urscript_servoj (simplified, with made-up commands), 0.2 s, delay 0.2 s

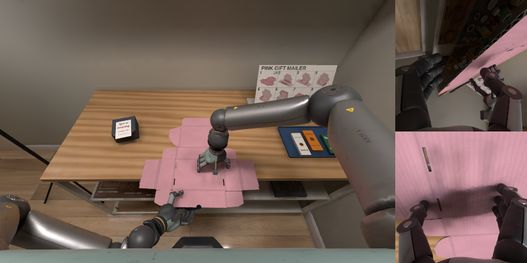R joints 84 18 -116 92 -62 -7 75, 484 -76 18, 1 0 -100, 1 100 0, 120, tips 0 -70 145, 23 68 146, 0 68 146, -23 68 147. L joints 36 46 -124 122 53 -39 -99, 321 56 -1, 61 -47 -64, 79 34 51, 69, tips 0 45 145, 23 -42 146, 0 -42 146, -23 -42 146. Torso joints 798. Base. Camera 127 0 719, 63 0 -78, 0 -100 0
right: servoj([1.4639, 0.3057, -2.0292, 1.6012, -1.0769, -0.1213, 1.3006])
right: rq_move(11)
right: set_thumb([0.000, -0.070, 0.145])
right: set_index([0.023, 0.068, 0.146])
right: set_middle([0.000, 0.068, 0.146])
right: set_ring([-0.023, 0.068, 0.147])
left: servoj([0.6350, 0.7969, -2.1595, 2.1323, 0.9198, -0.6777, -1.7252])
left: rq_move(115)
left: set_thumb([0.000, 0.045, 0.145])
left: set_index([0.023, -0.042, 0.146])
left: set_middle([0.000, -0.042, 0.146])
left: set_ring([-0.023, -0.042, 0.146])
set_torso([0.798])
set_base([0.000, 0.000, 0.0000])

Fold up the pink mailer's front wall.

right: servoj([1.4554, 0.2916, -2.0376, 1.5851, -1.0800, -0.1259, 1.3033])
right: rq_move(13)
right: set_thumb([0.000, -0.069, 0.145])
right: set_index([0.023, 0.068, 0.147])
right: set_middle([0.000, 0.068, 0.147])
left: servoj([0.7539, 0.8563, -2.1300, 2.1973, 0.7031, -0.7285, -1.5707])
left: rq_move(114)
left: set_index([0.023, -0.043, 0.146])
left: set_middle([0.000, -0.043, 0.146])
left: set_ring([-0.023, -0.043, 0.146])
set_torso([0.797])
set_base([0.000, 0.000, 0.0004])
